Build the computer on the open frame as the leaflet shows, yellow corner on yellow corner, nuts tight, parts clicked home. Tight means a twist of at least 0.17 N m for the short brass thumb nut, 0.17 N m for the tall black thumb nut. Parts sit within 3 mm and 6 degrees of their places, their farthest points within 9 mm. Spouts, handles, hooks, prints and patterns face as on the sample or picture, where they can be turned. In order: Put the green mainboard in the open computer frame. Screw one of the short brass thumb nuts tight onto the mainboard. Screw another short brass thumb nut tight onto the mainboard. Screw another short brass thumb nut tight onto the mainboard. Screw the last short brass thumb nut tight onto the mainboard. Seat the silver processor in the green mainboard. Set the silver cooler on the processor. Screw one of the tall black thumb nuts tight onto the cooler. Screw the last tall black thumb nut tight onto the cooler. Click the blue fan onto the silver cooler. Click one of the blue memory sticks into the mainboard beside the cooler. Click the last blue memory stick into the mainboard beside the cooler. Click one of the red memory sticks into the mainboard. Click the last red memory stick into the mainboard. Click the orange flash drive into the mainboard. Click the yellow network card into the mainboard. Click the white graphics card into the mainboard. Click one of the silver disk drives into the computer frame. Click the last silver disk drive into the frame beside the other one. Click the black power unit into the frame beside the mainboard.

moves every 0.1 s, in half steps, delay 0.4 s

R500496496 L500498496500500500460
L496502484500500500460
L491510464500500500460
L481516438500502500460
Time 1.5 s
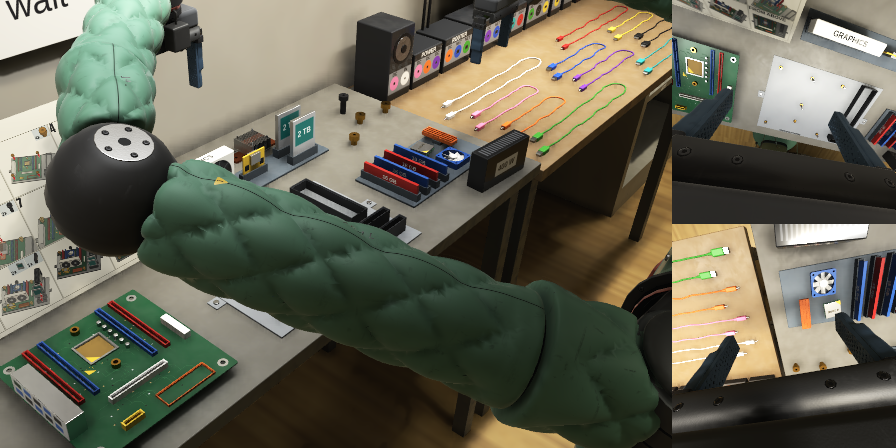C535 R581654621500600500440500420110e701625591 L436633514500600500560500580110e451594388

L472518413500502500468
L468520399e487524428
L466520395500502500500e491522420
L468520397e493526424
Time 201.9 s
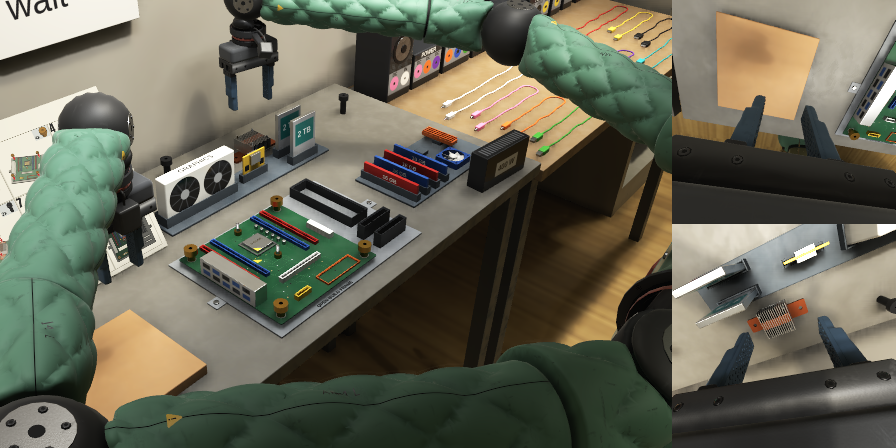C535 R458678604501600499427500432074e584628582 L427669453500600500565500576043e451615328

hold
hold
R502496500
R502500500
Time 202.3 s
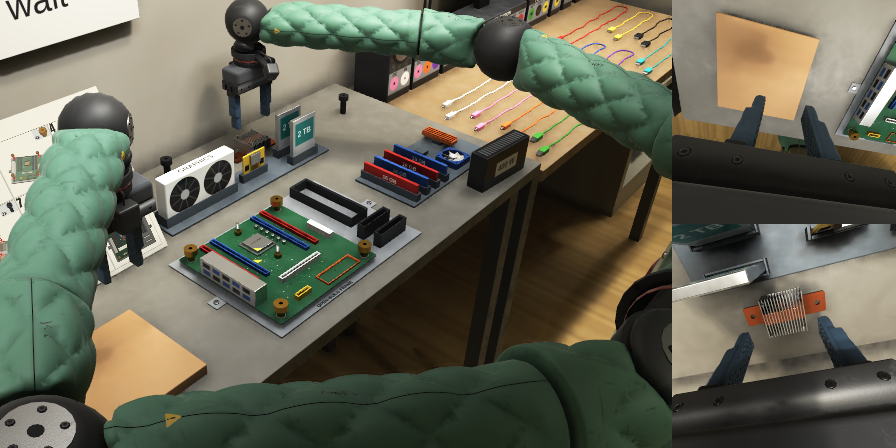C535 R458693611501600500436500423074e582635581 L427669453501600500565500576043e451615328

R504514498
R506530498498502502500
R504540498
R504542500
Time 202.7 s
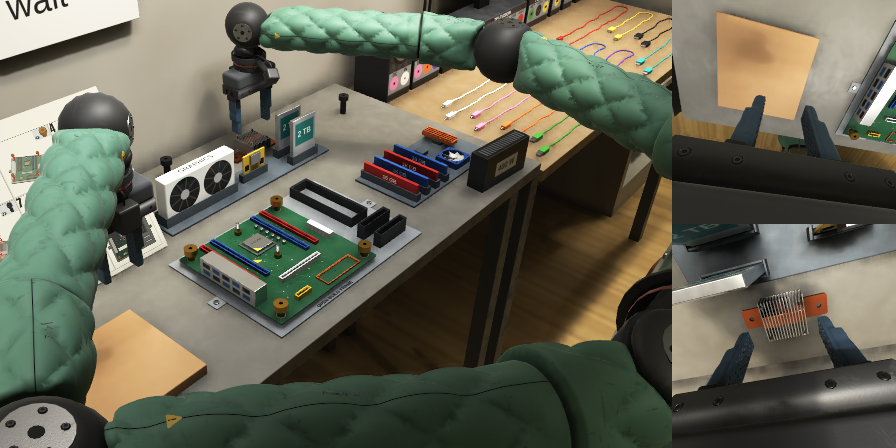C535 R458694611501600500436501423074e582636581 L427669453500600500565499576043e451615328

R504538498
R502526500
R502512500
hold
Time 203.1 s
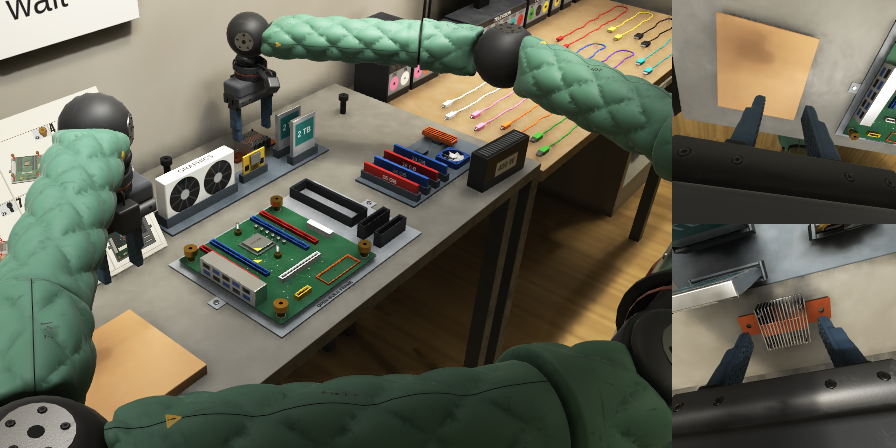C535 R458700611500600499435499424074e583639582 L427669453501600500565500576043e451615328

hold
R504496498500500500460
R504496498500500500460
R504496500500500500460
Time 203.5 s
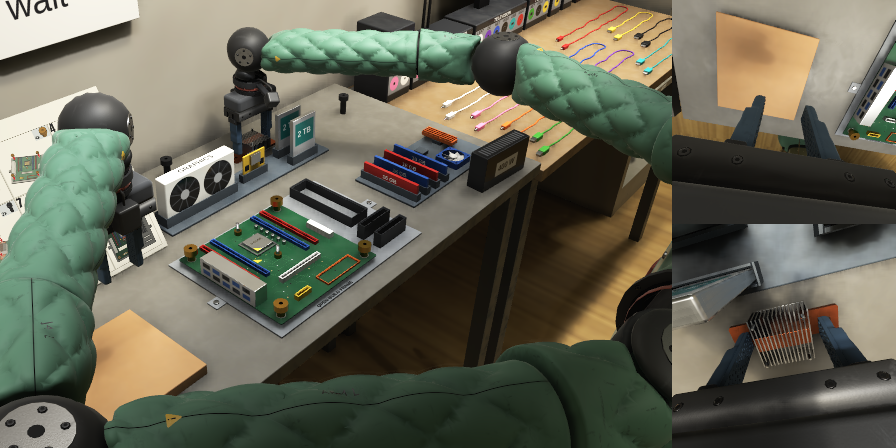C535 R458707611500600499435499424074e582642581 L427669453501600500565499576043e451615328

R502498500500500500490
R502498500502500500490
R504498500502500500490
R504498500500500500500
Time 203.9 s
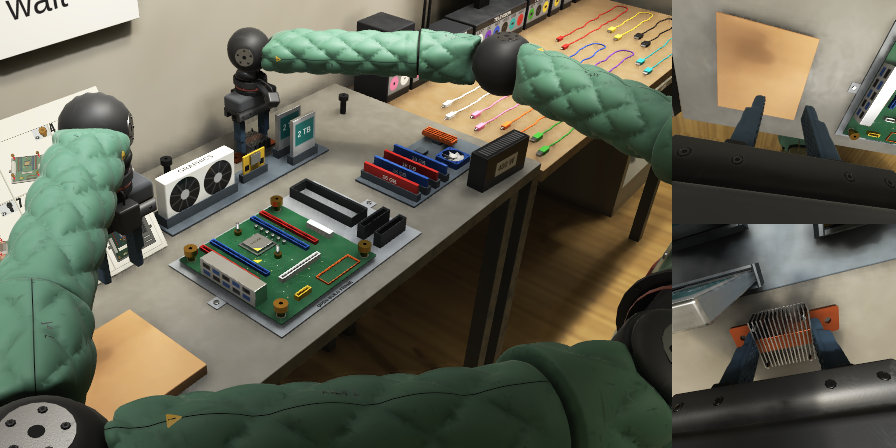C535 R458707611500600499435500424055e582642581 L427669453501600500565499576043e451615328

hold
hold
hold
hold
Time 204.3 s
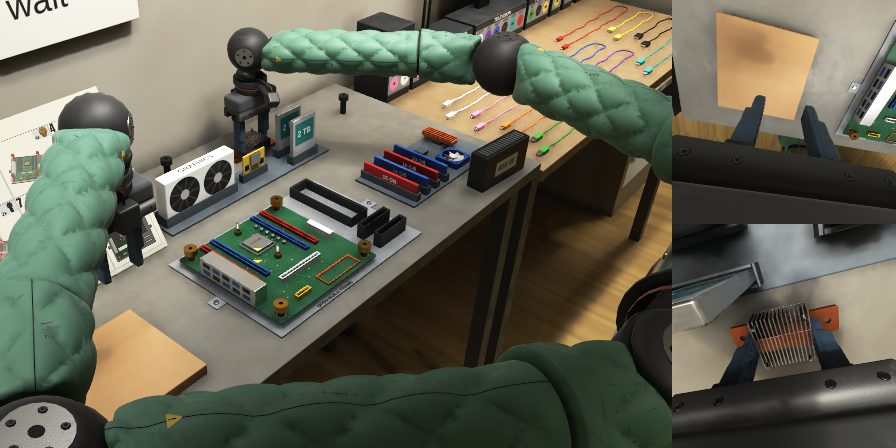C535 R458707611500600500435500424055e582642581 L427669453501600500565499576043e451615328

R504470500
R504442500
R502412498
R504394496e476454486 Le494506518
R504390494500504500500
R504390488500508500500
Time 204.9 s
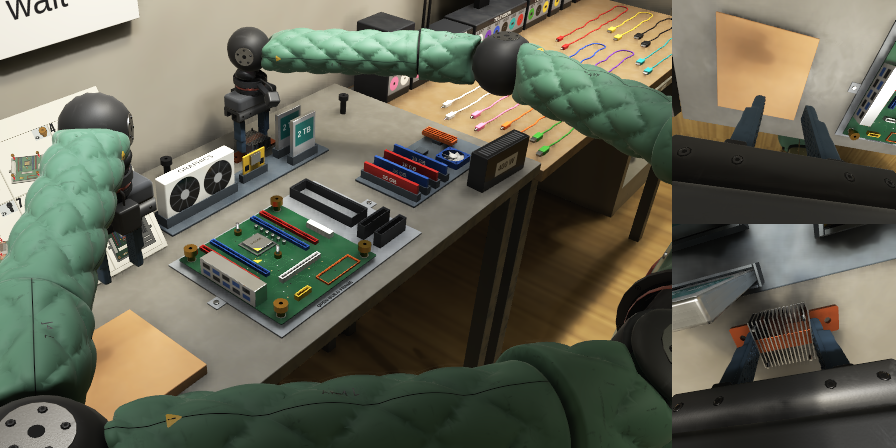C535 R458705611500600500435500424055e582641581 L427669453501600500565500576043e451615328

R504398472500514500500
R507404456500522500500
R511424432500532500500
R512444414498542500500
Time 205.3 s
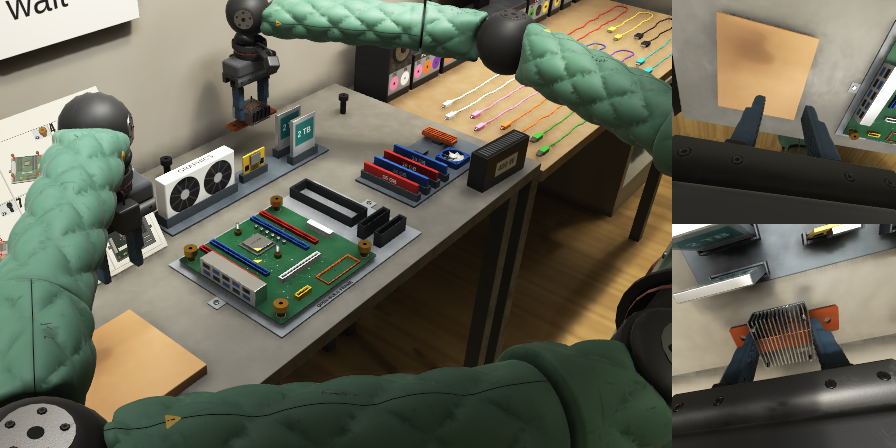C535 R458684610500600500434500425055e583630582 L427669453500600500565499576043e451615328

R514466402498548500500
R514482400500550500500
R514496394500554500500
R512506394498554500500
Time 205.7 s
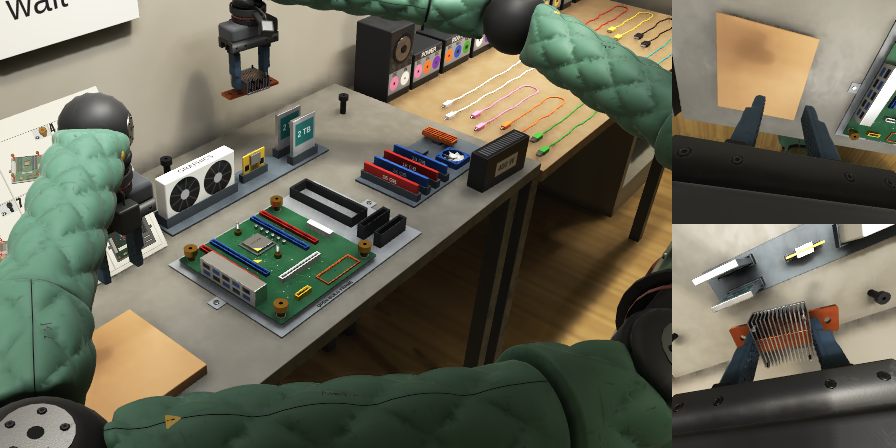C535 R459665600500600500423500437055e586621583 L427669453501600500565499576043e451615328

R512514394498552500500e482508492
R514518396498550500500
R514524396498550500500
R514532398498552500500
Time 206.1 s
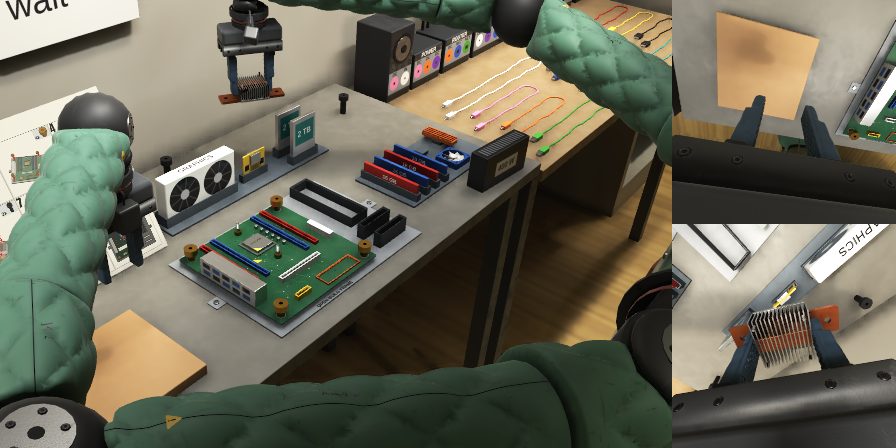C535 R462661579500600501405500470055e589619584 L427669453501600500565499576043e451615328

R512536402500550500500
R512540404500548500500
R512548408500546500500
R511554416498542502500
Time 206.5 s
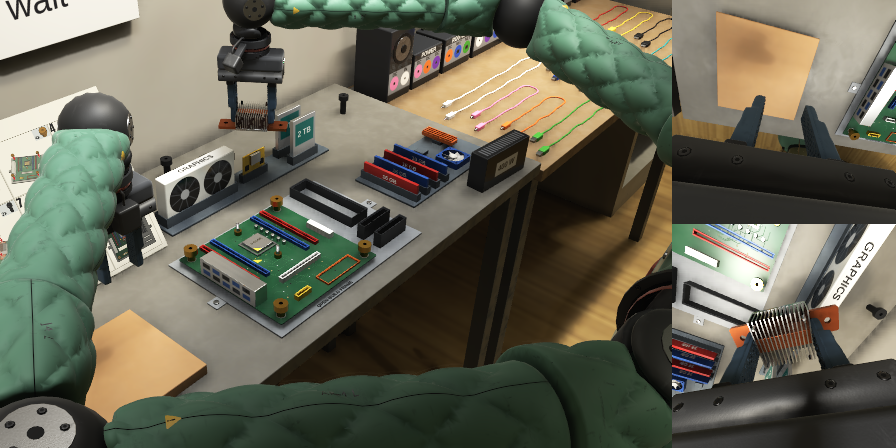C535 R464665556500600500400500509055e588620584 L427669453501600500565499576043e451615328

R511566422498538502500
R509570438500532500500e468534483
R507564460500520500500
R504546482498510500500
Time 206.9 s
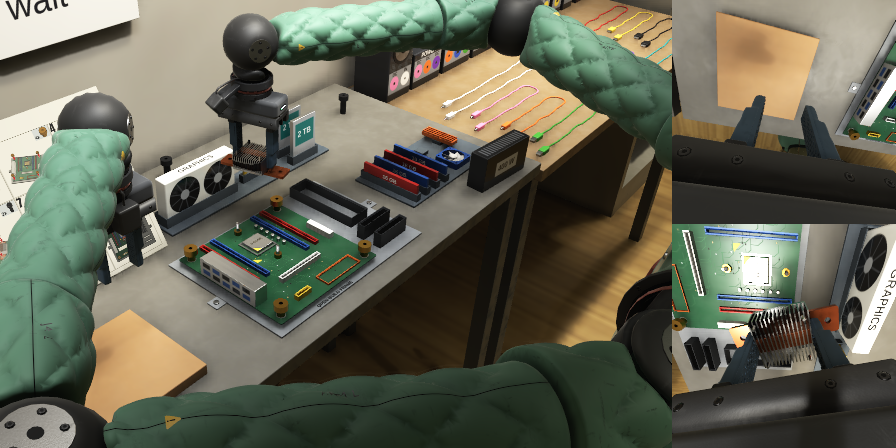C535 R466675535500600501410500544055e584623582 L427669453501600500565499576043e451615328

R504524494
hold
hold
hold
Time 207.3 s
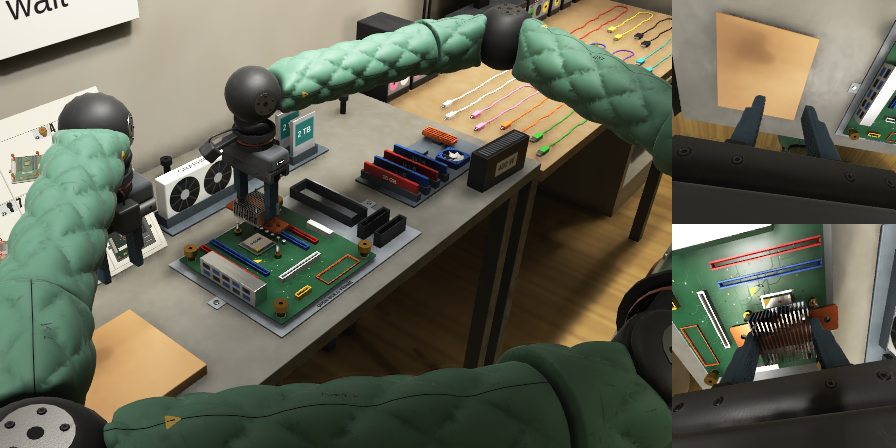C535 R468690521500600500423500564055e580629580 L427669453501600500565499576043e451615328

hold
hold
R504498500
R504504500
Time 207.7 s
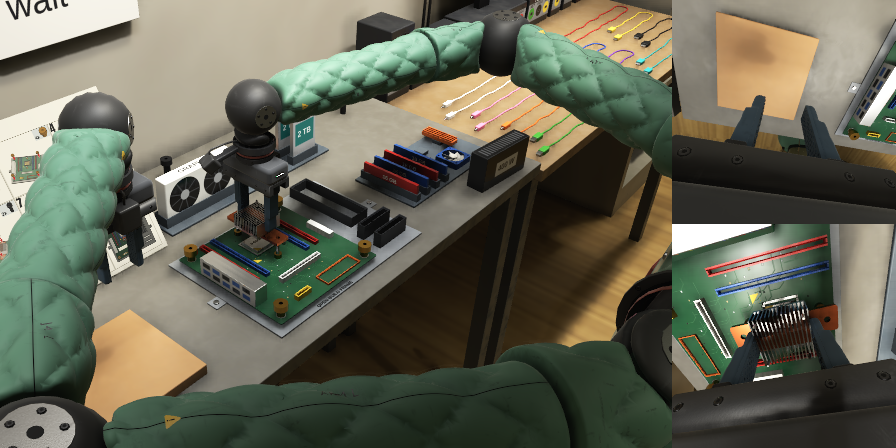C535 R468694521500600500424500565055e580632580 L427669453500600500565500576043e451615328

R504506500
R504506500502500502500
R502506500
R502506500
R504506500
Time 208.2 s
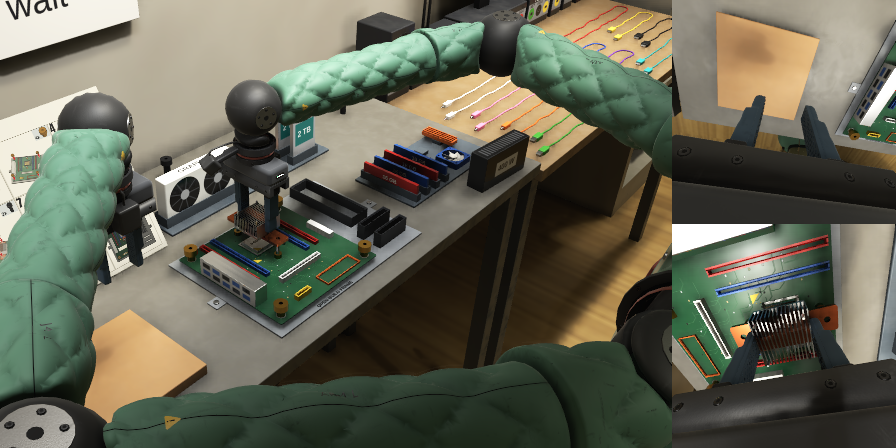C535 R468694521500600500424500565055e580632580 L427669453501600500565499576043e451615328

R504506500
R504508500
R504508500
R502508500
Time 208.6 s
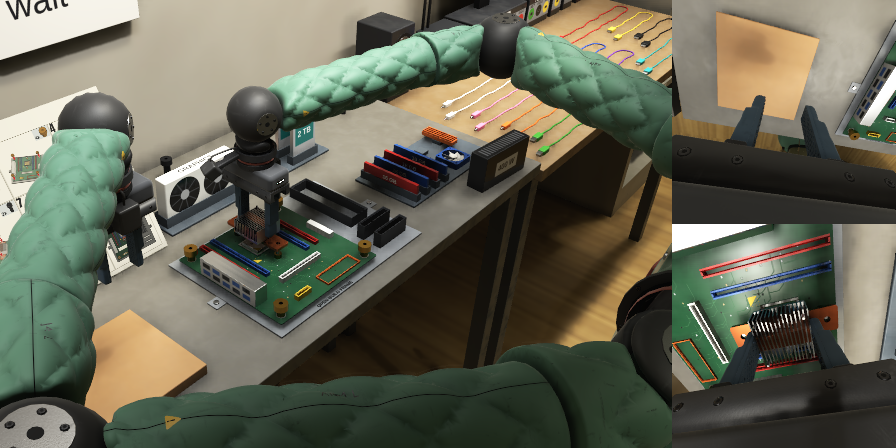C535 R468697521499600500424499565055e580633580 L427669453501600500565499576043e451615328

R502508500
R504512500
R502510500
hold
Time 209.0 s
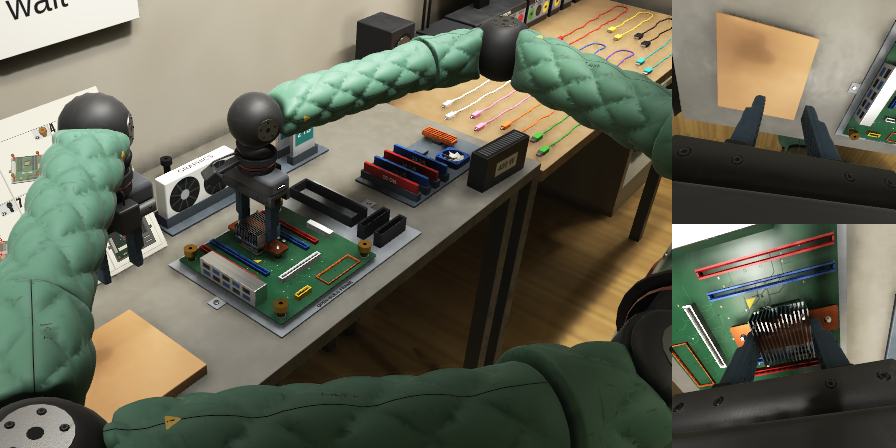C535 R468699521499600500424499565055e580634580 L427669453501600500565499576043e451615328

hold
R504500500
R504500502500500500510
R502498502500500500509
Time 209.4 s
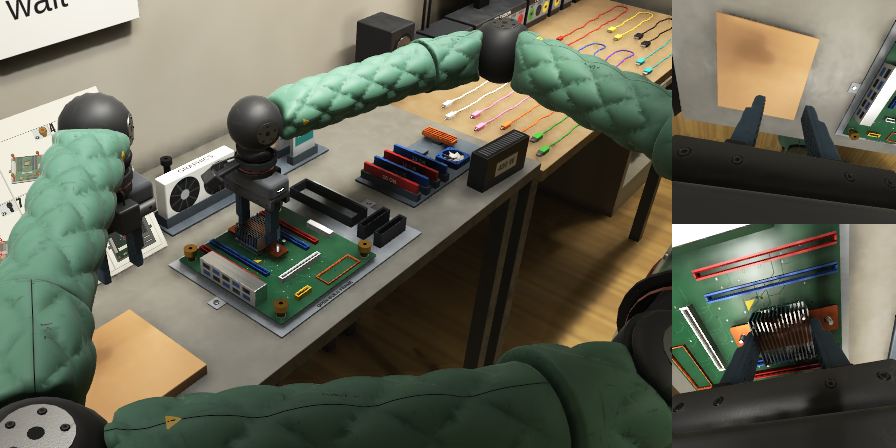C535 R468700520500600500424500565055e580635580 L427669453501600500565499576043e451615328

R502498500
hold
hold
R504496500
hold
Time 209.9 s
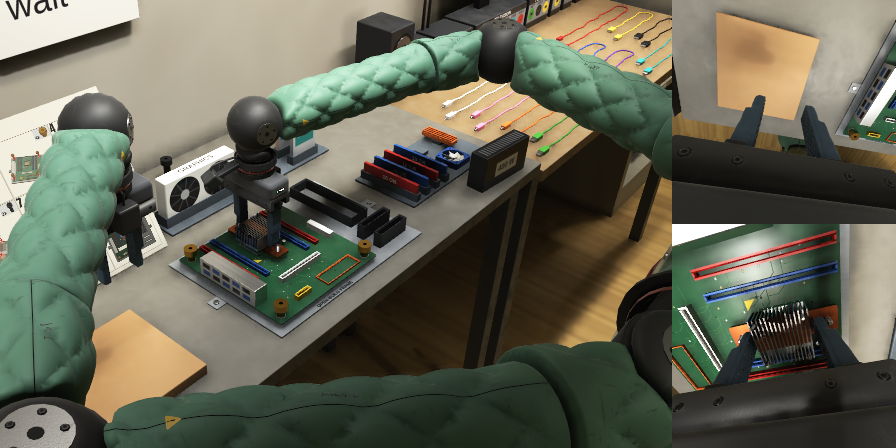C535 R468701521500600500424500565064e580635580 L427669453501600500565499576043e451615328

hold
R502470500
R502440500
R502414502500498500500
R498398508500494500500
R482402526502482502500
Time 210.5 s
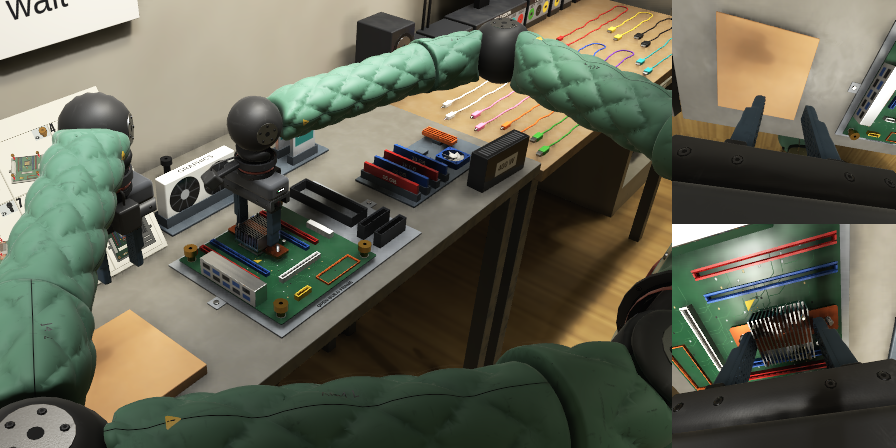C535 R468701521500600500424500565064e580635580 L427669453501600500565499576043e451615328

R465418545502470502500
R449442563504456502500e472474480
R441464575506448502480e468488477
R437480581508444502500e460500473
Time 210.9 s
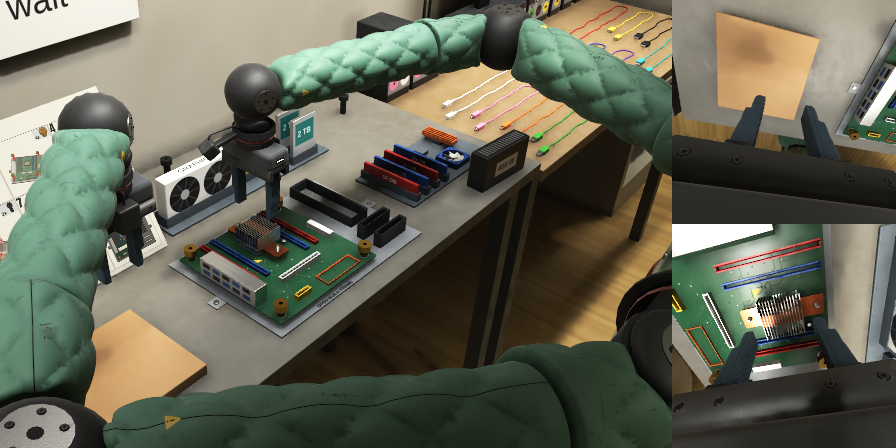C535 R467684521500600500423500563064e580627580 L427669453501600500565499576043e451615328

R434492585508442502500
R434502585508442502500
R434510585508440502500
R437518583510442502500
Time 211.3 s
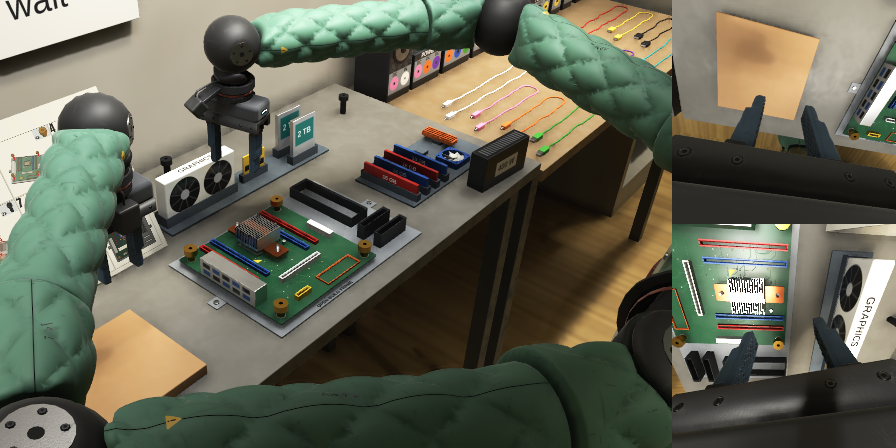C535 R456671534498600503407497537064e577621577 L427669453501600500565499576043e451615328

R435524583510442502500
R437532579510446502500
R439540577510446500500
R445550569510452500500
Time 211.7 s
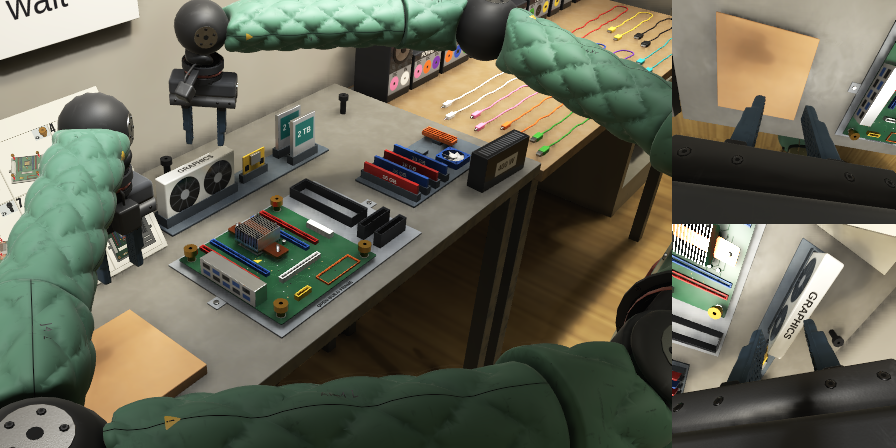C535 R441672552495600506400496493044e569621572 L427669453501600500565500576043e451615328

R453556561510458500500
R471556543508470500500
R488546522504484502500
R498526508502494502500
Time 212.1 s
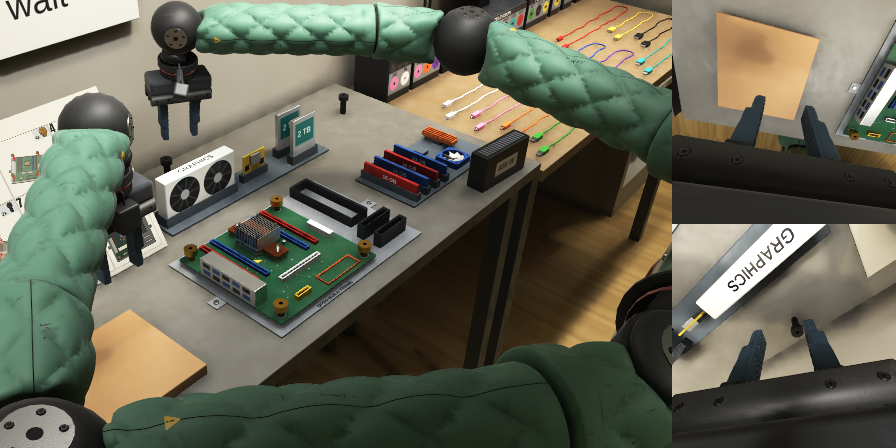C535 R426679570492599509412497452044e559626563 L427669453500600500565500576043e451615328

R502506502
hold
R504498498
R504500498
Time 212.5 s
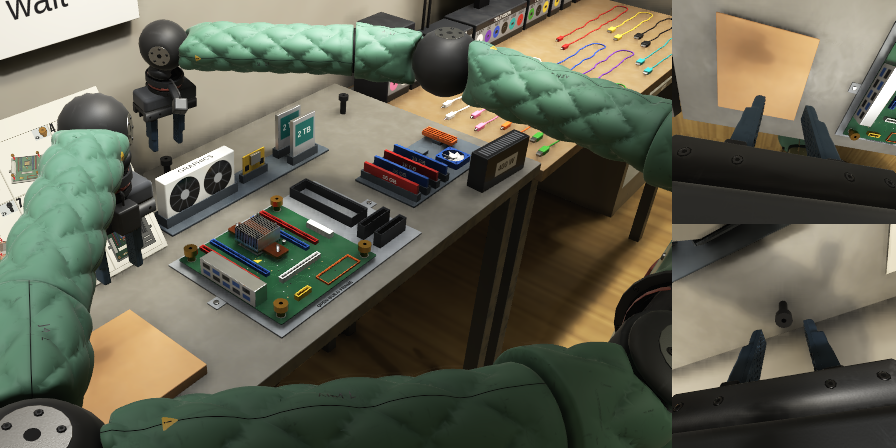C535 R418689579490599511425500434044e552632556 L427669453501600500565499576043e451615328

R504510500
R504520502
R502526502
R502528502
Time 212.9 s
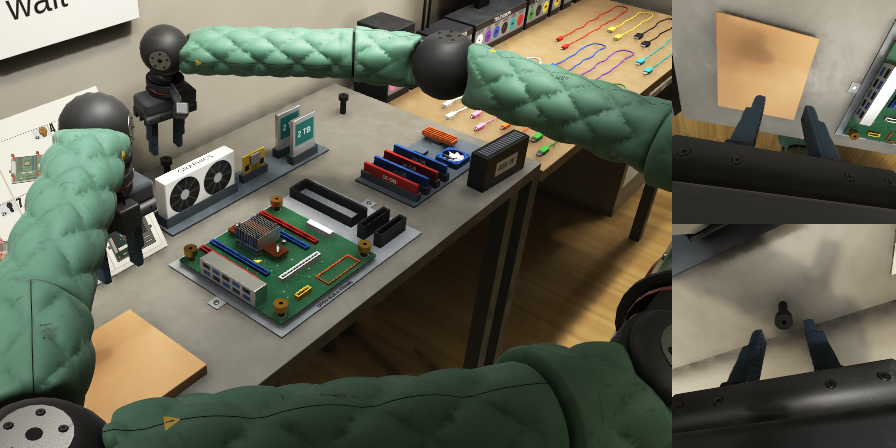C535 R418692579489599512426500433044e551633556 L427669453500600500565500576043e451615328

R502526502
R502518502
R504506502
hold
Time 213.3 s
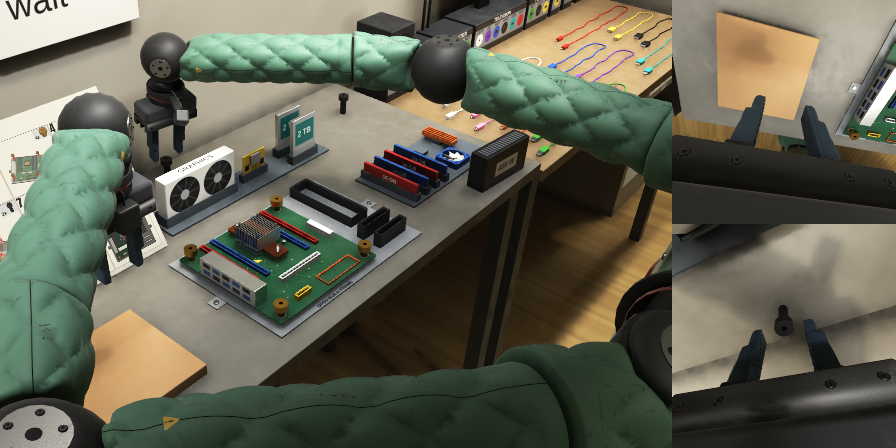C535 R418696580489599512426500433044e551635556 L427669453501600500565500576043e451615328

hold
R504496498500500500460
R504496498500500500460
R504496498500500500460
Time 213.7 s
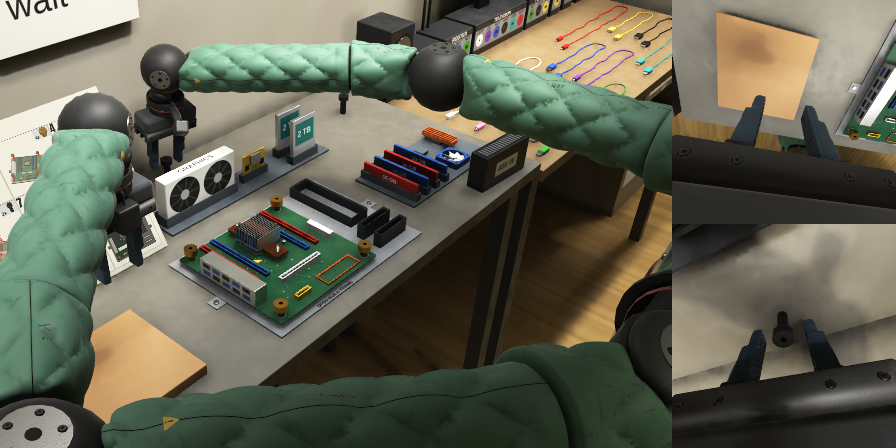C535 R417701580490599512426500433044e550638555 L427669453501600500565499576043e451615328

R504496500500500500465
hold
hold
hold
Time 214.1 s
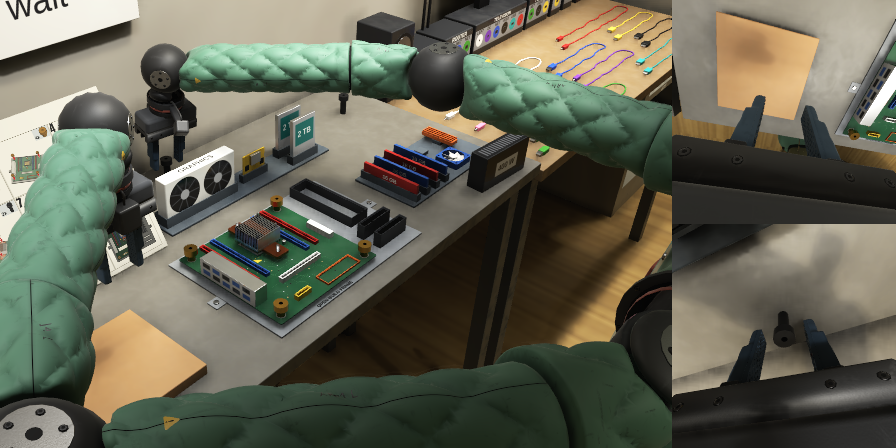C535 R417701580490599512426500433035e550637555 L427669453500600500565500576043e451615328

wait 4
R506496498
hold
hold
hold
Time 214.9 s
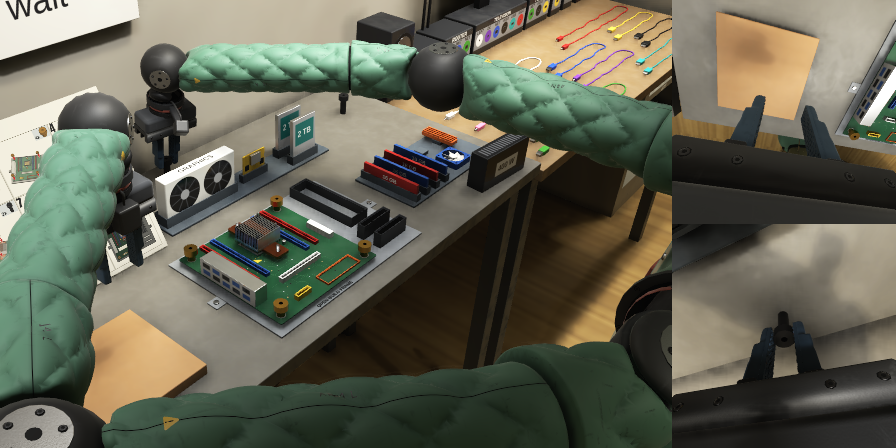C535 R417701580490599512426500433021e550637554 L427669453501600500565499576043e451615328

R506470496
R510440492
R520416480500498500500
R529406465500496500500
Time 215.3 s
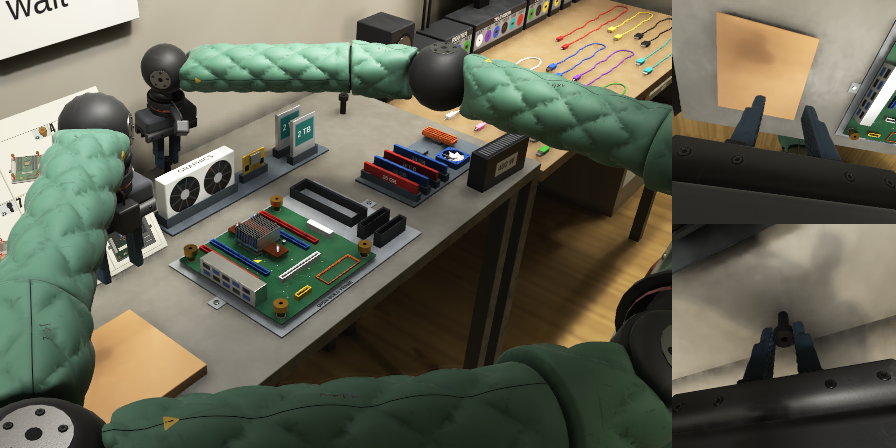C535 R418701580490599512426500433021e550637555 L427669453501600500565500576043e451615328

R539404453500494500500
R545416445498494500500
R553426437498494500500
R557436429498492500500
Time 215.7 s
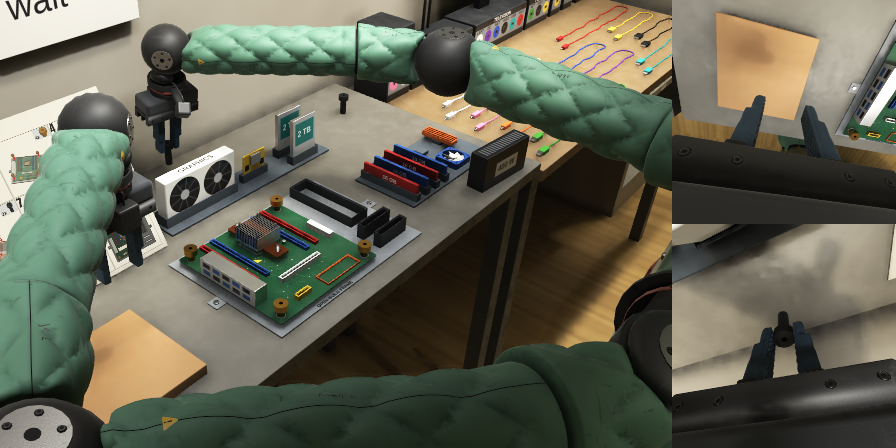C535 R420688577489599512427501432021e553632558 L427669453501600500565499576043e451615328

R563454421498490498500
R565470419498490498500
R568490415498490500500
R568510415498490500500
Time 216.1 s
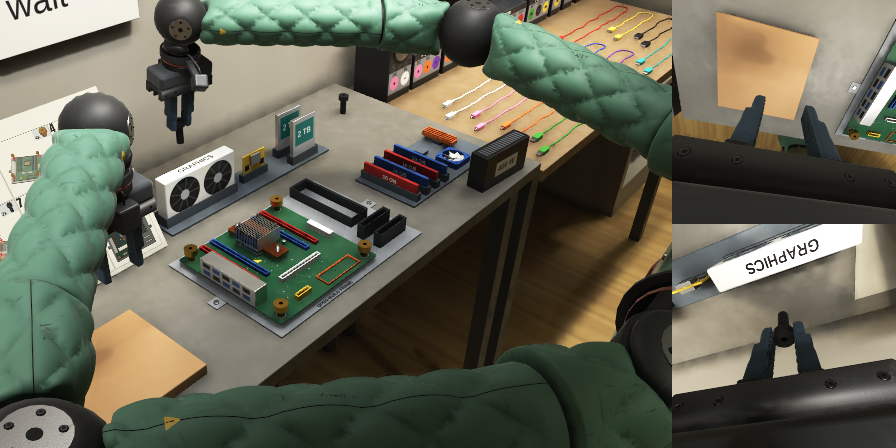C535 R430670564488599512430500429021e563622566 L427669453501600500565499576043e451615328

R565532419500490498500e518516514
R561550423500492498500
R551568435498494500500
R541578449498494500500
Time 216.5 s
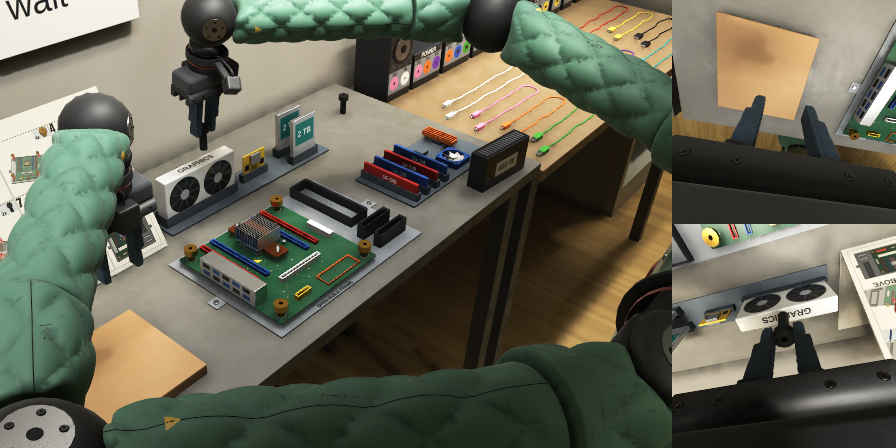C535 R444666547487599511436500424021e573618574 L427669453501600500565499576043e451615328

R529570467
R514552484
R506526494
R504508498500498500500
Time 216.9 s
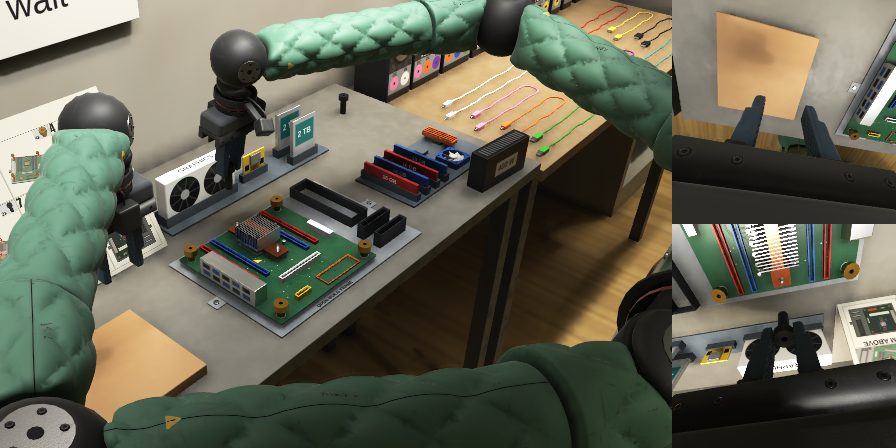C535 R456678531487599510440500420021e578621578 L427669453501600500565499576043e451615328

hold
R504496500
hold
R504502502
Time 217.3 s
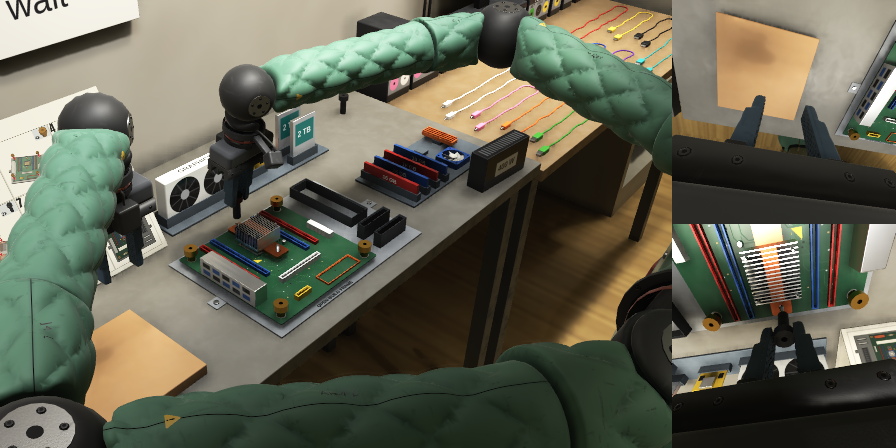C535 R458688528487599510441500419021e579627579 L427669453501600500565499576043e451615328

R504506502
R504508500
R504508500498500500500
R504508500
R502508500500500500500
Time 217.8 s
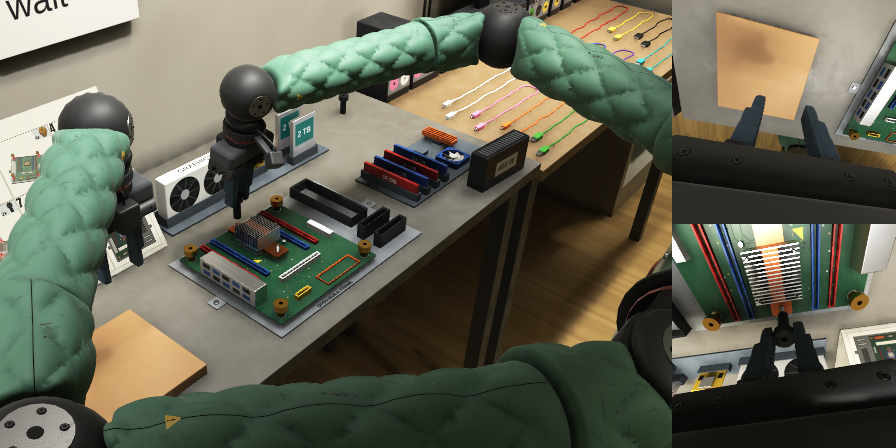C535 R458688528487599510441500419021e579628580 L427669453501600500565499576043e451615328

R502508500
R502510502
R502514502
R502498500
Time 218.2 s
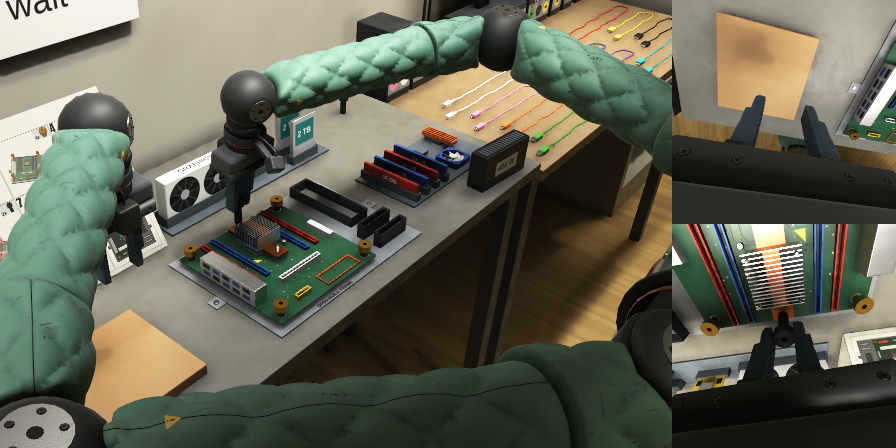C535 R459691528487599509441500419021e580629580 L427669453501600500565499576043e451615328

hold
hold
hold
hold
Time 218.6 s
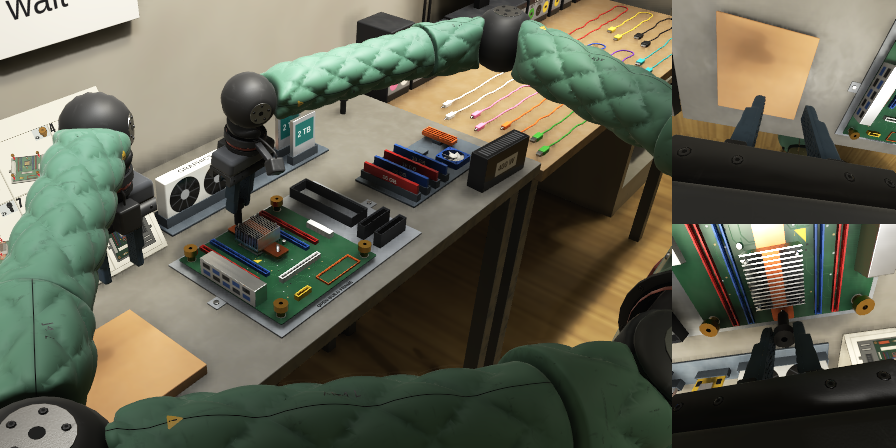C535 R459691528487599509441500419021e579630580 L427669453500600500565499576043e451615328

hold
R504498502
R502498504
R500500504
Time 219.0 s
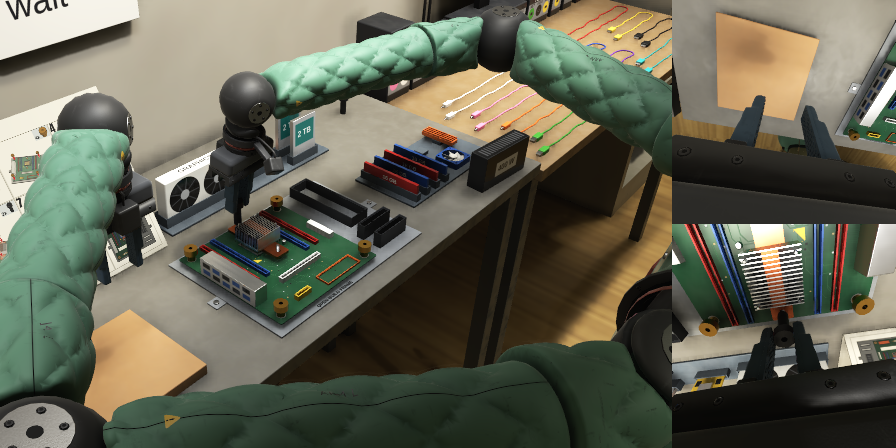C535 R458691528487599509441500419021e579629580 L427669453501600500565499576043e451615328

R500500500
R502500496
R504498496
R506496498
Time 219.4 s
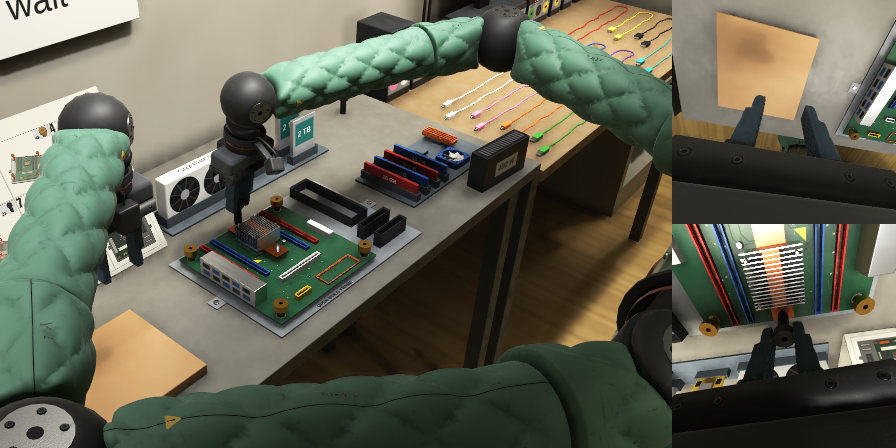C535 R458691529487599509441500419021e579629580 L427669453501600500565499576043e451615328

R508496500
R508496502
R506498504
R504498504
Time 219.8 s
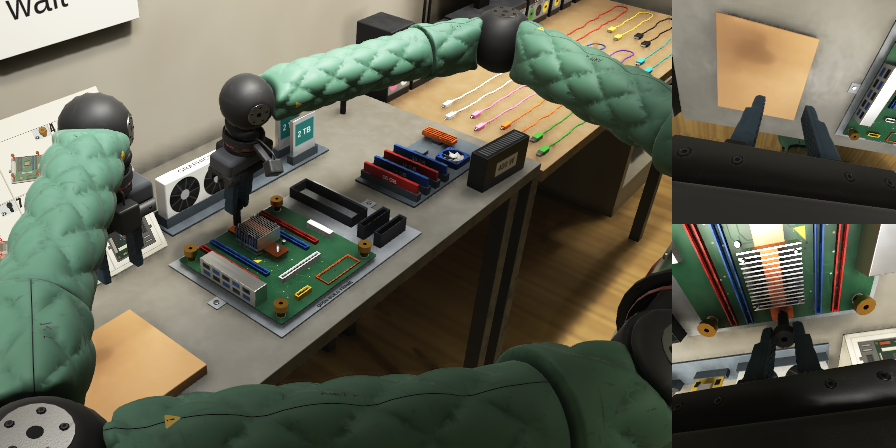C535 R458692528487599510441500419021e579630579 L427669453501600500565499576043e451615328

R502498502
hold
R502498500
R504502500
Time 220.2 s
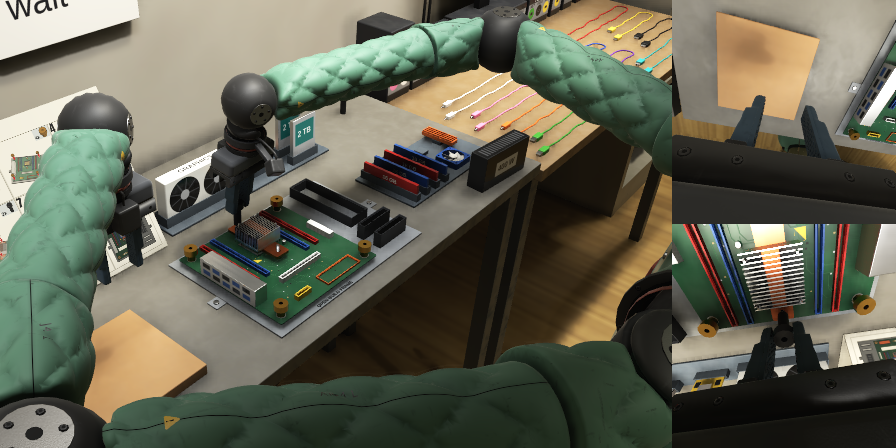C535 R458692529486599509441499419021e580630580 L427669453501600500565499576043e451615328

R504506500
R504506500
hold
hold
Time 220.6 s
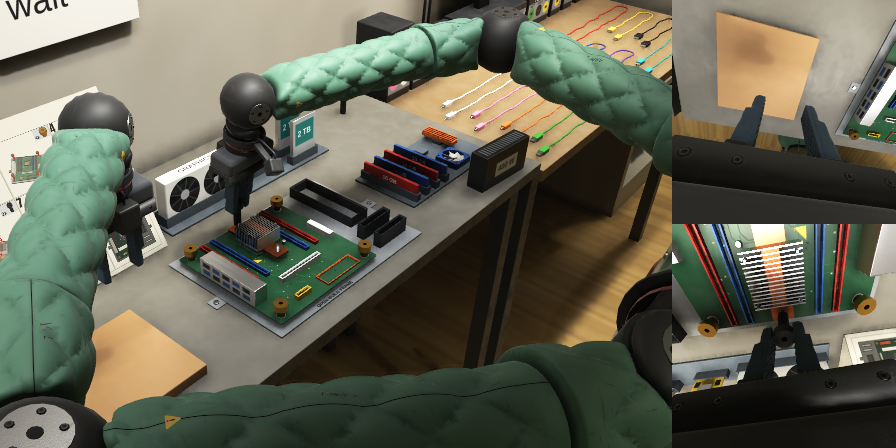C535 R458692529487599509441500419021e579630580 L427669453501600500565500576043e451615328

R506500500500500500513
hold
hold
R504498500
